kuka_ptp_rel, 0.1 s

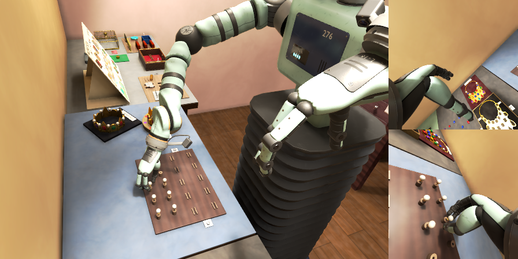R joints 69 25 -94 71 57 -36 59, 523 0 35, 0 0 -100, 80 60 0, 18, tips 12 24 104, 20 54 106, 5 55 105. L joints 85 104 -60 115 119 -85 60, 420 374 462, 0 0 -100, -100 0 0, 81, tips 13 10 103, 18 -89 104, 3 -90 105. Torso joints 387. Base. Camera 615 533 651, -31 -73 -61, -94 34 6

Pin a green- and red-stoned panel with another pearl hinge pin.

R: PTP_REL {A1 0.02, A2 -0.12, A3 -0.09, A4 -0.38, A5 0.24, A6 0.26, A7 -0.36}
R: GRIP(10.0)
R: SET_index({index_x 0.0, index_y -2.2, index_z 0.0})
R: SET_middle({middle_x 0.0, middle_y -2.0, middle_z 0.0})
